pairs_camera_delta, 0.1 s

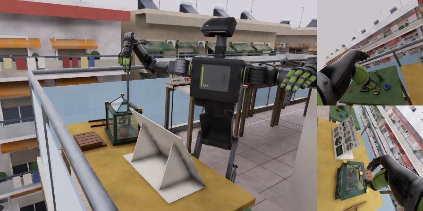R -188 -216 1360, -6 97 23, -13 23 -97, 34, tips 15 23 124, 24 71 125, 6 71 125, -10 40 66, -21 39 60. L 413 -33 728, -54 83 -11, 47 41 78, 96, tips 15 12 123, 21 -106 124, 4 -106 125, -13 -107 122, -28 -104 102. Base. Camera 609, 3 -96 -29

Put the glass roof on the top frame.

R: position x=+6 y=-18 z=+6 rotation rx=+0.3 ry=+0.1 rz=-0.3 grip=-1 thumb thumb_x=+0 thumb_y=+0 thumb_z=+0 index index_x=+0 index_y=+0 index_z=+0 middle middle_x=+0 middle_y=+0 middle_z=+0 ring ring_x=+0 ring_y=+0 ring_z=+0 little little_x=+0 little_y=+0 little_z=+0 | L: position x=+0 y=+0 z=+0 rotation rx=+0.1 ry=+0.0 rz=+0.0 index index_x=+0 index_y=+0 index_z=+0 middle middle_x=+0 middle_y=+0 middle_z=+0 | base forward=+0 left=+0 turn_left=+0.0
